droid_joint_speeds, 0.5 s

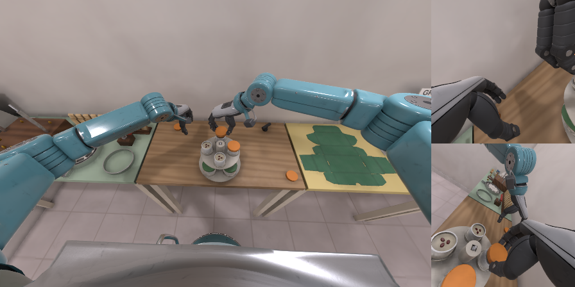R joints 87 26 -91 89 84 -48 -5, 515 -6 955, 0 0 -100, 38 92 0, 39, tips 17 19 124, 22 74 125, 4 72 125. L joints 64 37 -69 97 36 -64 58, 576 141 911, 4 -11 -99, -99 9 -5, 61, tips 15 -9 124, 21 -85 126, 4 -85 125. Torso joints 324. Base. Head 2 53. Camera 136 3 1371, 60 2 -80, 4 -100 0

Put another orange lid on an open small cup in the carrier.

[-0.02, -0.01, 0.00, -0.01, 0.00, 0.01, -0.03, 0.75, 0.000, 0.000, 0.000, 0.000, 0.000, 0.000, 0.000, 0.000, 0.000, -0.02, -0.19, 0.06, -0.46, -0.25, -0.13, 0.49, 0.35, 0.000, 0.000, 0.000, 0.000, 0.000, 0.000, 0.000, 0.000, 0.000, 0.000, 0.000, 0.000, 0.000, 0.00, 0.00]
